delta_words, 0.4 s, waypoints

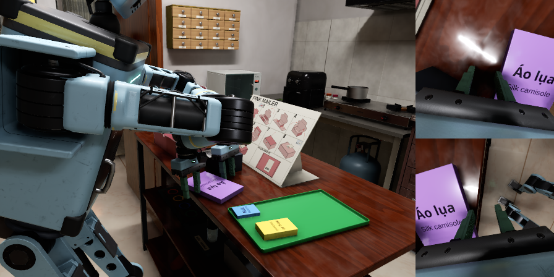R -42 455 831, 12 99 -10, -66 0 -76, 41. L 86 460 973, 14 98 -11, -65 0 -76, 41. Base. Camera 481, 1 31 95, 100 -2 0

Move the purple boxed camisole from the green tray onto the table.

R right 1 down 3 away 3 tipaway 0 open 1 L left 4 down 4 tipaway 0 open 1 B500500500
